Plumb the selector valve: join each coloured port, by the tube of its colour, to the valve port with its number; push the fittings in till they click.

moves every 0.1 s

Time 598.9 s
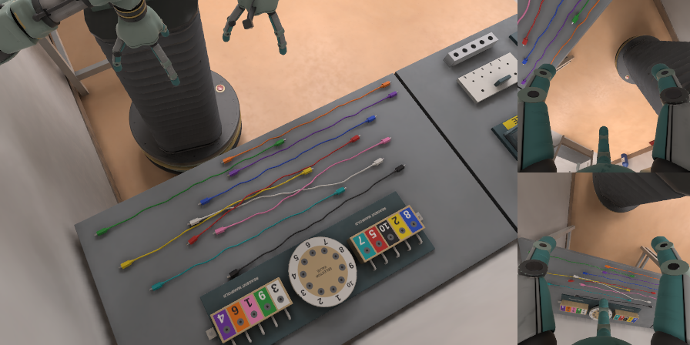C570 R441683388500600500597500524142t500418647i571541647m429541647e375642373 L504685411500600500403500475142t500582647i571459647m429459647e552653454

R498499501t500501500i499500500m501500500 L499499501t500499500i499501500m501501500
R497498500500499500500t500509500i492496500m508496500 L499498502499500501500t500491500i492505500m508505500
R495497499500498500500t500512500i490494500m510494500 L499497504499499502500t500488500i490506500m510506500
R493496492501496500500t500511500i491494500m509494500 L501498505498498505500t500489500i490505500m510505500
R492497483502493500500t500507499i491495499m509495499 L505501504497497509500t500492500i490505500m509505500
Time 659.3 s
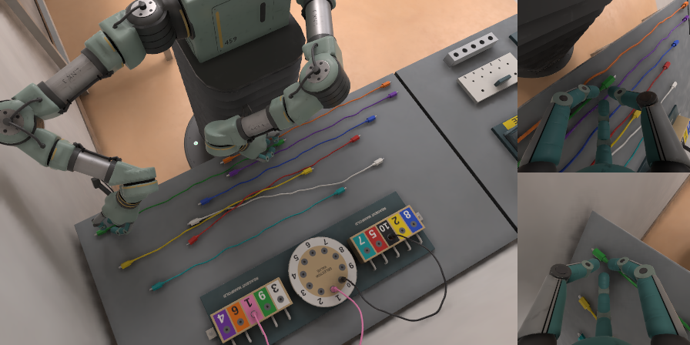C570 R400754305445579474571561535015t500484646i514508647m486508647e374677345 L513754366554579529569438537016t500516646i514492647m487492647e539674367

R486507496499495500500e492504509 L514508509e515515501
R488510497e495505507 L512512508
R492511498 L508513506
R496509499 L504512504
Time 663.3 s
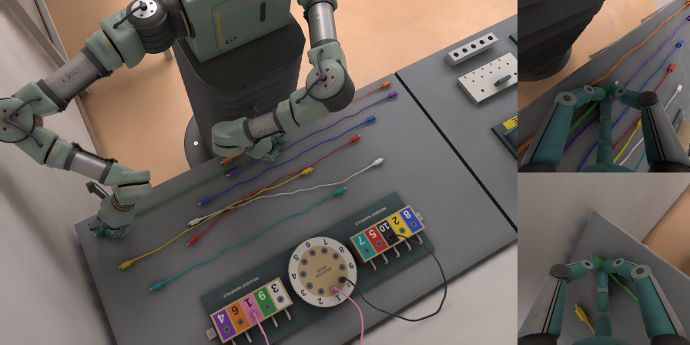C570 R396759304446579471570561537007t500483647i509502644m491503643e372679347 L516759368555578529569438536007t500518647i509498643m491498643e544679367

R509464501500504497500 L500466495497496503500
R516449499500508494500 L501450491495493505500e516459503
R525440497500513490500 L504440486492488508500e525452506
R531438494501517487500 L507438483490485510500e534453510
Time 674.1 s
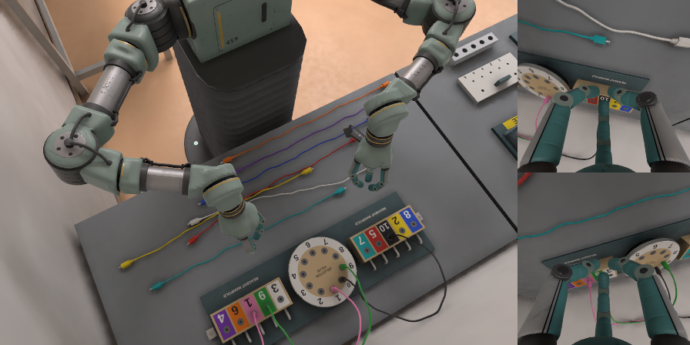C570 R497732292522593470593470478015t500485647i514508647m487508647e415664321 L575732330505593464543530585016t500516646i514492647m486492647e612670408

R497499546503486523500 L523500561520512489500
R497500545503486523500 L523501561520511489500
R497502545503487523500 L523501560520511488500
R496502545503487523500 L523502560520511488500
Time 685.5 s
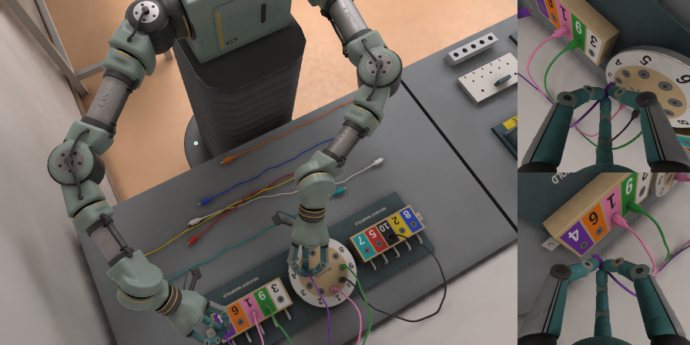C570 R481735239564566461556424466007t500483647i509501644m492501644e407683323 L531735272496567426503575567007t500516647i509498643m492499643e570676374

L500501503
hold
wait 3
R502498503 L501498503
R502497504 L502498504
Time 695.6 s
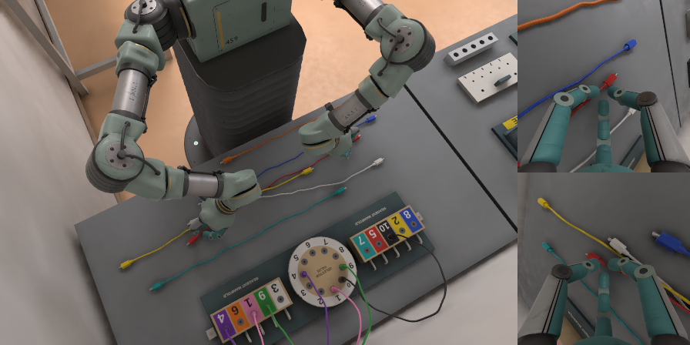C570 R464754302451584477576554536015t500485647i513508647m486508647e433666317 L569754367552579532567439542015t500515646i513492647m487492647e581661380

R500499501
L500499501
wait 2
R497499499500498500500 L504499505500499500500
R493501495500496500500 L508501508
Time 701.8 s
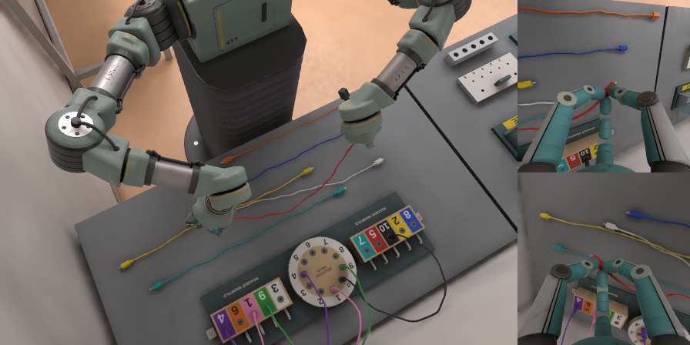C570 R472725301473596494595528514007t500483647i508502643m491502644e422649322 L572725360526593526552463577007t500517647i509499643m492499643e595641397

R521466504504520485500 L501466481486480510500
R521467504505520484500 L501467480486480510500
R523468504504520484500 L501468479486480510500
R523469504504520484500 L501469478486480509500
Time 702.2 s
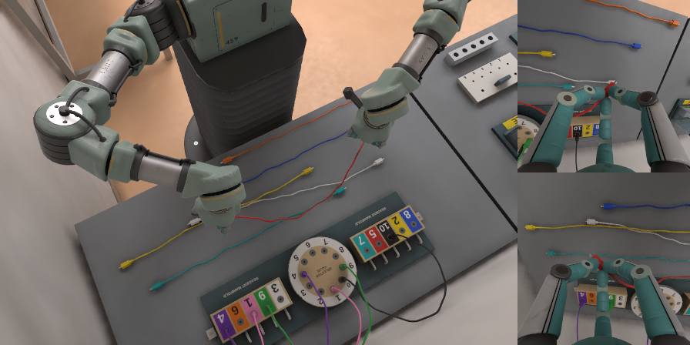C570 R479715302489599503599511494007t500483647i508502643m491502644e419645324 L572715353511598516537481591007t500517647i509499643m492499643e598637403

R525470504504520484500 L501470477486480509500
R526471504504520484500 L501471476486481509500
R528471503503519484500 L501472473485481509500
R529472502503519484500 L502473471485481509500
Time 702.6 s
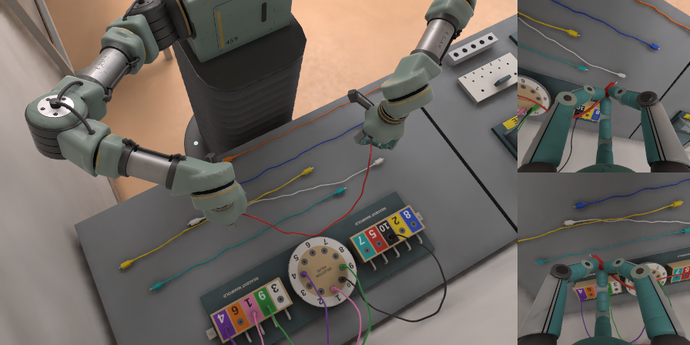C570 R487706303507600507596495473007t500483647i508502643m491502644e418642325 L572706345500600503518497598007t500517647i509499643m492499643e600635407

R531473500502519483500 L503474468484481508500
R533475498501519483500 L503475465483482507500
R536476495498517482500 L505476461482483506500
R538478491496516482500 L506478457480484505500
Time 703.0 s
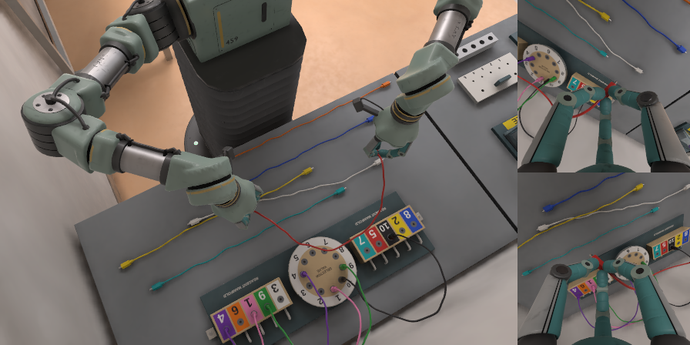C570 R497699302525597505587480454007t500483647i508502643m491502644e417641326 L573699334493599485498515599007t500517647i509499643m492499643e601634409

R541481485493514481500 L509481453478486503500
R543484480491512481500 L512484449477488501500
R544489473487509482500 L514489446476491498500
R544494469485506482500 L516493444475493496500
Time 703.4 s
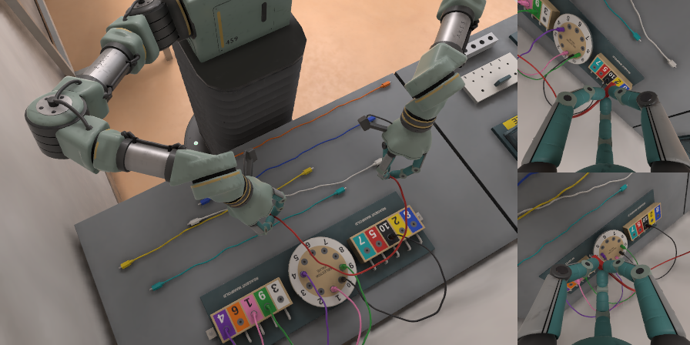C570 R511694296544590493574460446007t500483647i508502643m491502644e419643325 L576694318495592462485537592007t500517647i509499643m492499643e601636407

R543501465482504483500 L517502444475496493500
R542510464480503484500e518520489 L517510446475498492500e497523482
R539524464479502486500 L517525449476499490500
R535539468480501488500 L515539455478499490500
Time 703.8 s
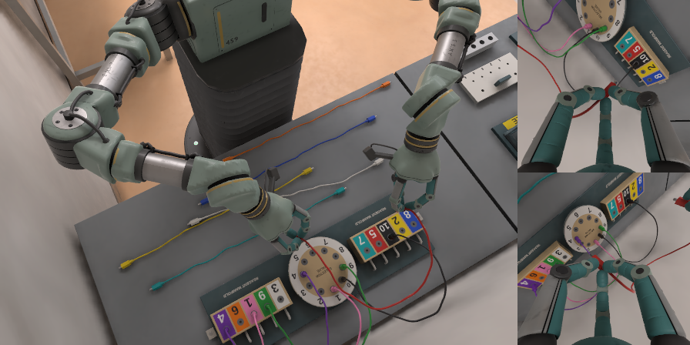C570 R524696284557578474563438453007t500483647i508502643m491502644e424648322 L582695299503580440485560579007t500517647i509499643m492499643e600642403

R527554477483500491500 L510554466482500491500
R519564487486499493500 L505564478486501493500
R510570497491499495500 L500570491491501495500
R504570505494499497500 L497570500
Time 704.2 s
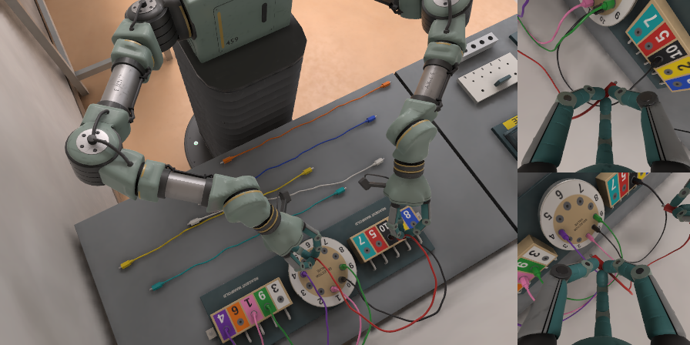C570 R532713277563568463557427463007t500483647i508502643m491502644e428660318 L585713290509568428490573568007t500517647i509499643m492499643e601655398

R500562509497500498500 L495563506497500499500
R498552510498500499500 L495553508498500499500
R497538508 L495539508
R497526507 L496526507e499520496
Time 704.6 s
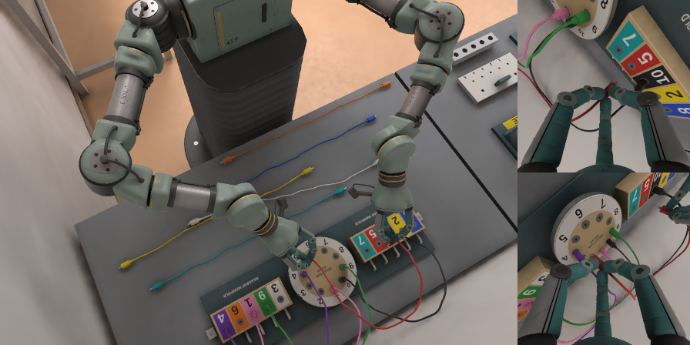C570 R532731279564566461556425465007t500483647i508502643m491502644e427673317 L583731291510566426491575566007t500517647i509499643m492499643e603668397

R498514505 L498514505
hold
hold
hold
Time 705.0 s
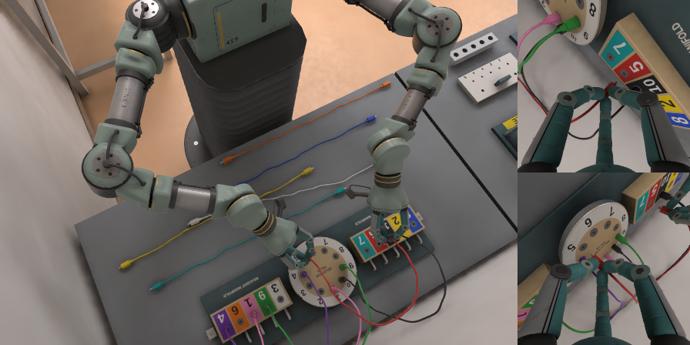C570 R531735280564566461556425465007t500483647i508502643m491502644e427676317 L583735292510566426491575566007t500517647i509499643m492499643e603670397

hold
R500501502499500499500 L500502501
R499503502499501498500 L500504501501499501500
R499506502499501497500 L499507501502499501500
R498508502499501496500 L499508501502499501500
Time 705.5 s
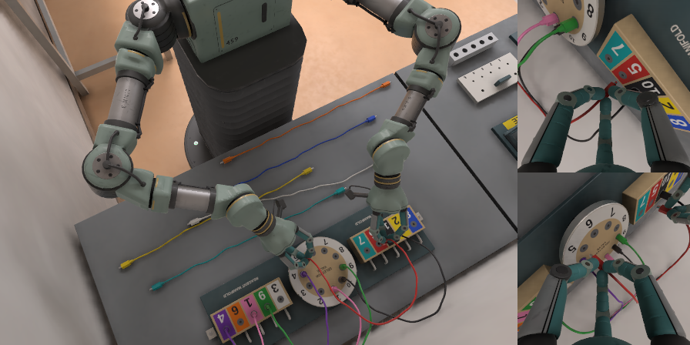C570 R531736280565565460555424466007t500483647i508502643m491502644e426678317 L583736292510567426490574566007t500517647i509499643m492499643e603671396

R499509502499501497500e499513501 L499509501502499501500
R499510502499501497500e499512501 L500509502
R500508502 L500508502
R500507502 L500507502
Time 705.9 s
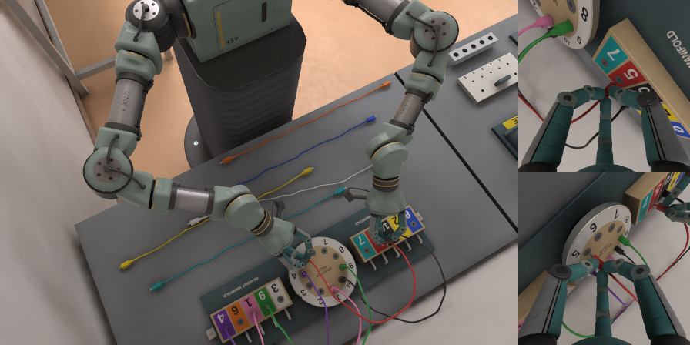C570 R531739280567562459552422466007t500483647i508502643m491502644e425682318 L583739292510568428489573567007t500517647i509499643m492499643e602672395

R500505502 L500506502
R500504502 L500505501
R500505502 L500506502
R499507502 L500508502
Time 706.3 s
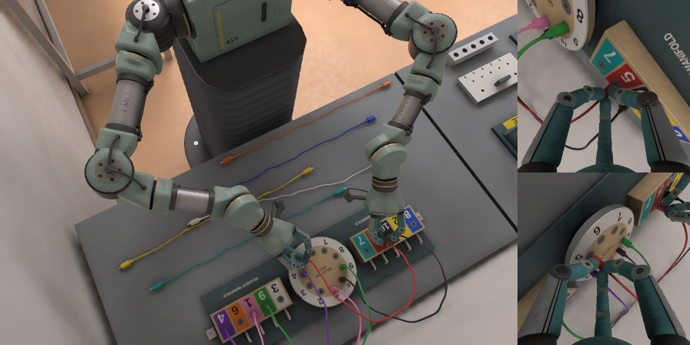C570 R531741280567562459551421466007t500483647i508502643m491503644e425684318 L583741292510568427489573567006t500516646i509498643m491498643e602674395

R499508502 L500509502
R499508502 L500510502
R499507501
hold
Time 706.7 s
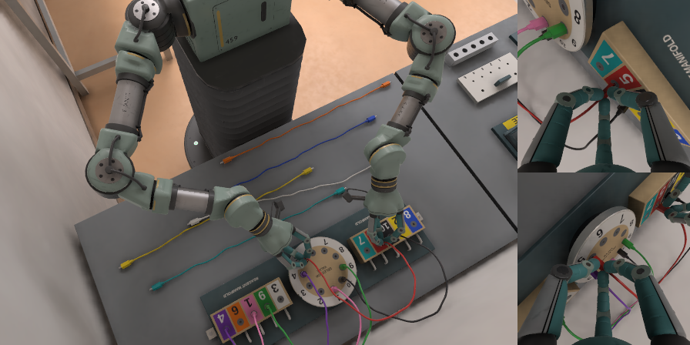C570 R531742280568561459551421466007t500485647i508504644m491504644e425685318 L583742292510568427489574567006t500515646i508496644m491496643e602675395

hold
Rt500501500 L500507502
hold
hold
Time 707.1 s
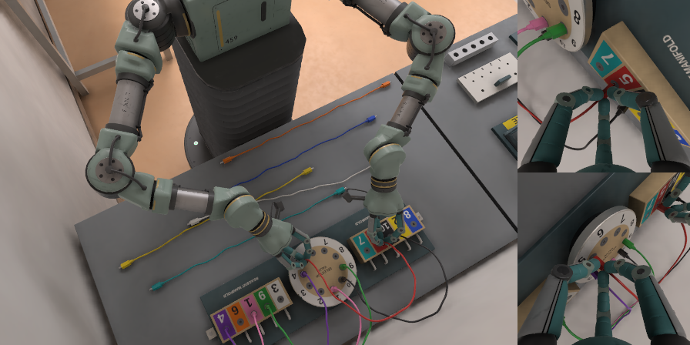C570 R531742280568561459551421466007t500485647i508504644m491504644e425685318 L583742292510567427489574567006t500514646i508496644m491496643e602675395

R499508502m512493492 L500511503
R498512503 L500515505
R497515503 L500518506
R496517503 L500520506
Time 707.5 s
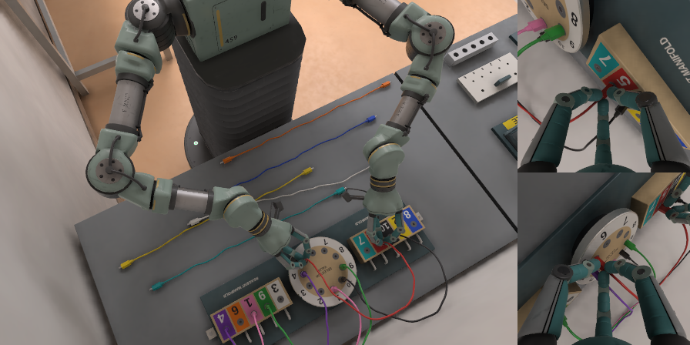C570 R530743281568561459551421467007t500486647i508506644m491506644e425686318 L583743293510567427490574566007t500514646i509494644m491494644e602676395

R497515502 L500519505
R497516503 L500518504
Ri489492493m512489491
Ri489490493m512488491
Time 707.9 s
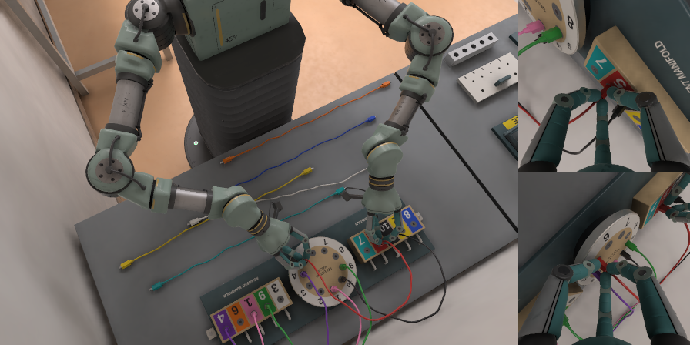C570 R530744281568560458550420467010t500486647i508509644m490509645e424688318 L582744293510566426490575566009t500514646i509492644m491492644e602678396

R500509501i489491493m513488491 L501512501
R501504500 L501507499
R502500499 L501503498
R503496499 L501499497
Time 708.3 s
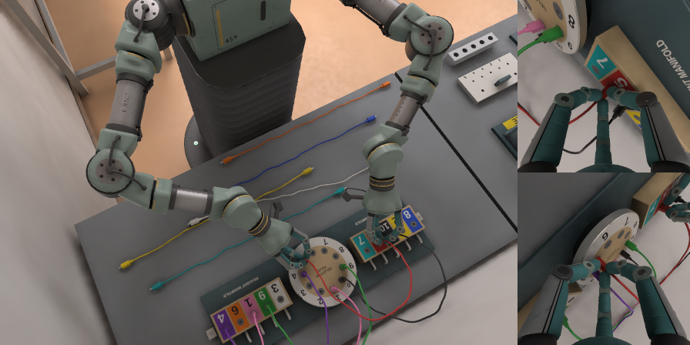C570 R530744280568561459551421467008t500486647i508506644m491507644e425687318 L582743293510567427489574566007t500514646i509494643m491494643e602678396

R503494499 L501497497
R502493500 L501495498
hold
Rt500503499i488498494m512495492
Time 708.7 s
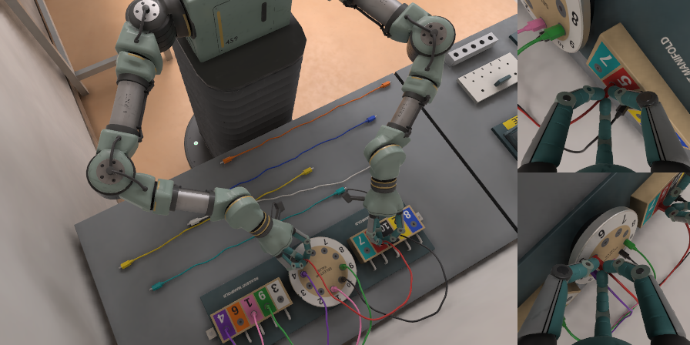C570 R531743280567562459552422466007t500483648i508502643m491502643e425685318 L583743292510568428489573567007t500516646i509498643m491498643e602676395

Lt500497499i487502494m513503493
hold
hold
Rt500501499i506507504m495507504 Lt500499500i506493504m494493504
Rt500502498i507508504m494508504 Li507492505m493492505
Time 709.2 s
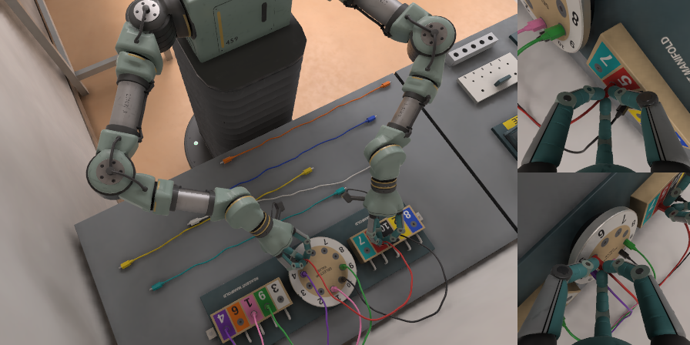C570 R531742280567562459552422466007t500483648i508503644m491503644e425685318 L583743292510568428489573568007t500516647i509497644m491497643e602675395

Ri508508504m493508504 Li507491505m493491505
R499498502i504503502m497503502 L500498501i503496502m495494504
R495494503500500501500i500499500m500499500e502500499 L499493506i499501499m497497502e500493500
R488489506500499502500e493486500 L497487511502501499500t500498500
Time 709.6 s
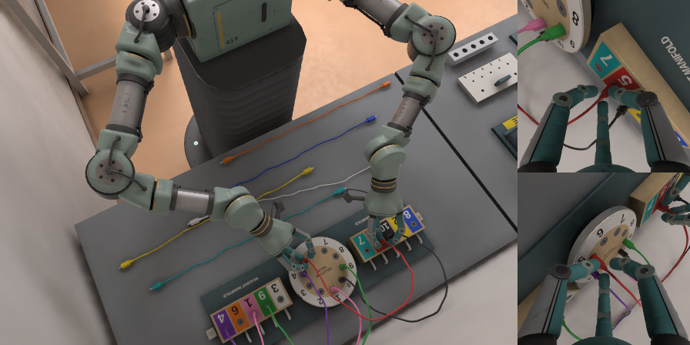C570 R531742280567562459552422466018t500485646i515510648m485509648e425685318 L583742292510568428489573568020t500516647i515490648m484489649e602675395

R473482509500496507500i498498499e484469501 L491480521506504497500m499500500
R458477511500493512500t500499500m501499499 L484475529511508495500t500499500m500501499
R447476510500491517500 L479476533515511492500t500501500m502503498
R442480508500489521500t500499501 L476480533517513491500m503503498
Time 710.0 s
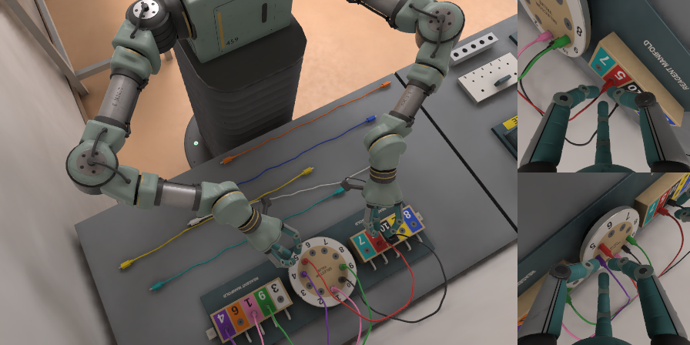C570 R521736283563568462561427469015t500485646i514508647m486508647e418674319 L579736299509574433496567574017t500515647i514492647m484490648e603664397

R443485506501489522500t500500501 L474485530519514490500
R445489504501488523500 L475489528520514490500
R447492504501488523500 L475492525520514490500
R448493503501488524500 L475493524520514490500
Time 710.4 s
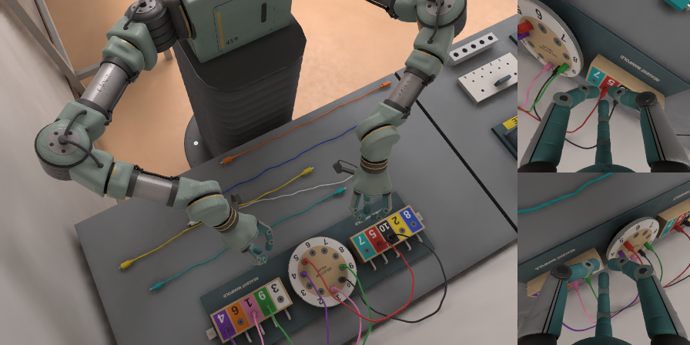C570 R503733284549581469579443477015t500484647i513508647m487508646e410661323 L572733308509585448515551585016t500516647i514492647m486492647e598653395

R449495503500487524500 L475495524520514490500
R450496502500488524500 L475496523520514490500
R451497502500488523500e490495505 L475497522520515490500
R451498501501488523500e491498504 L475499522520515490500
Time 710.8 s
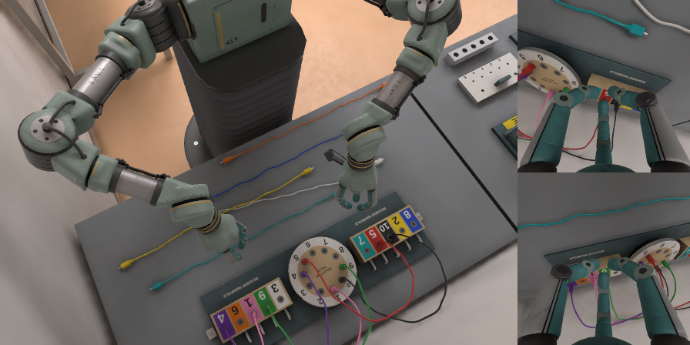C570 R487732284531591475593465489015t500484647i513508647m487508646e406656325 L564732315512593465532530590016t500516647i514492647m486492647e590648391

R451499501501488523500 L475499521520514490500
R451500501501488524500e495500502 L476500521519514490500
R452501501500488524500e495501502 L476501521519514490500
R451502501500488524500e496503501 L476503521519514490500
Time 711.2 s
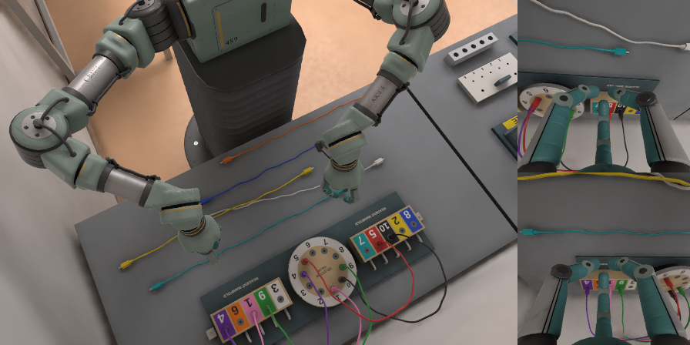C570 R471733284511597478599489501015t500485647i513508647m487508646e403656327 L556732321518597482548507587016t500516647i514492647m486492647e582645385

R452503501500488523500e496504501 L476504521520514489500
R451504501500488523500e495507501 L476505521520514489500
R451505500500488523500e495508501 L476506521520514489500
R451507500500488523500e494510501 L476508521519514490500
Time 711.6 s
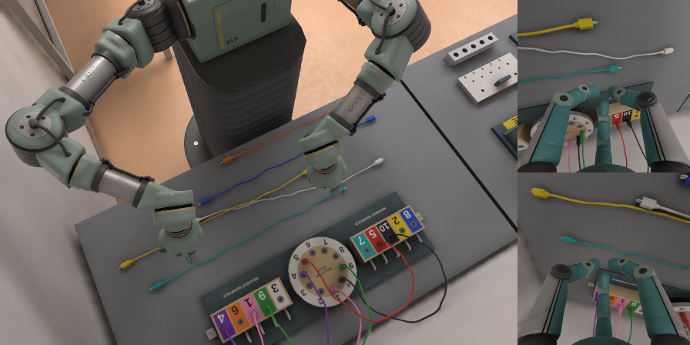C570 R455734284491597478598513514015t500485647i513508647m487508646e400658328 L549734328528596499560483578016t500516647i514492647m486492647e570645379

R451508500500488523500e494512501 L476509522519514490500e464516481
R452510501500488523500e493514501 L476511522519514490500e466523481
R452513501500488524500 L476513521519514490500e469532481
R452516502500488524500e493518501 L475517521519514490500e470540481
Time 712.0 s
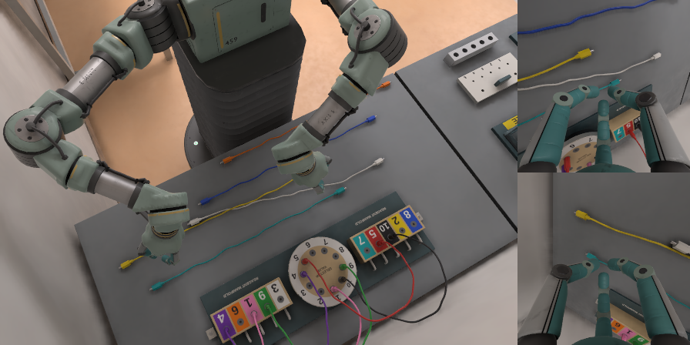C570 R439738284470592476590535526015t500485647i513508647m487508646e397661328 L542737334539591514568462563016t500516647i514492647m486492647e560650374

R453521502500488523500e493522501 L475522520519514490500e469546482
R455526503500489522500e493525501 L475527519519514490500e468552484
R463531503500490519500 L477531516516512491500e470555487
R473533503500492515500 L480534513512509493500e475558490
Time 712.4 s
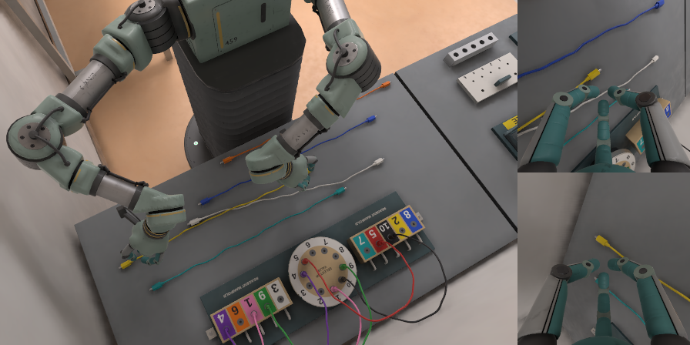C570 R425745284453583471575555537015t500485647i513508647m487508646e394668329 L535745340551583525571444543016t500516647i514492647m486492647e551664369

R484529504500495510500e503524496 L487530508508506496500e484549494
R493522503e503521497 L492523505e490539497
R498512503 L497513502
hold
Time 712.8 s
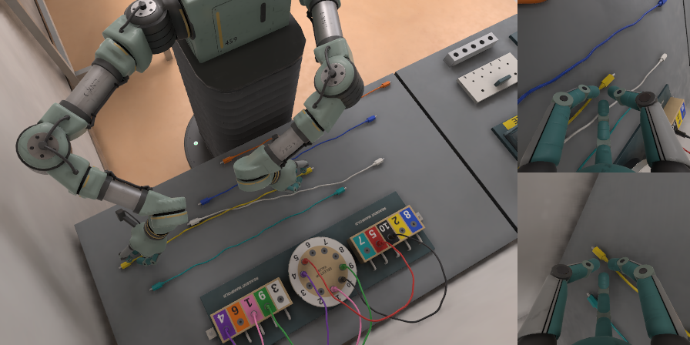C570 R421753284447579469568561540015t500485647i513508647m487508646e395674328 L531753342555579528571438535016t500516647i514492647m486492647e548677368

R500501502
hold
L500499502
hold
R500498501 L501499502
R496499499 L505500504500499499500
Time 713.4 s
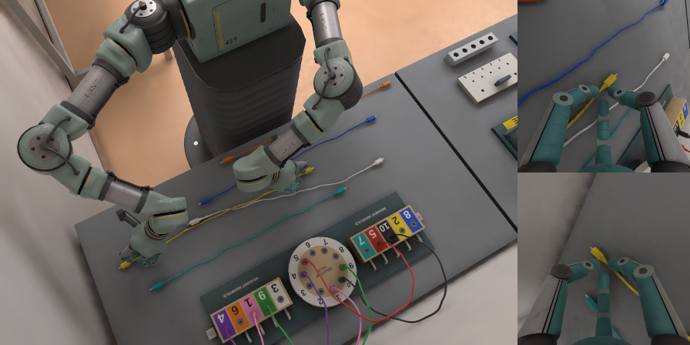C570 R420754284447579469568561540015t500485647i513508647m487508646e395675328 L531754342555579528571439535016t500516647i514492647m486492647e548678368

R492500497 L510501506500498499500
R488505494499501500500 L514506508500497499500
R486510493 L515511509499497500500
R489512495 L512513507
